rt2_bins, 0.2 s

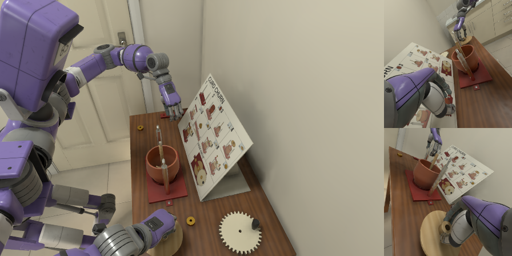R 403 -287 74, 8 7 -99, 76 64 11, 26, tips 15 25 124, 23 65 125, 5 65 125, -10 41 60. L 494 163 134, 0 0 -100, -35 94 0, 24, tips 15 -27 124, 21 -66 126, 4 -67 126, -13 -66 121. Base. Camera 431 -579 740, 15 72 -68, 98 -21 0

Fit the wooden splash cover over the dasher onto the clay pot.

0 129 141 161 128 128 128 226 128 128 128 128 128 128 128 128 128 128 128 128 128 128 128 128 128 128 191 128 128 128 128 128 128 128 128 128 128 128 128 128 128 128
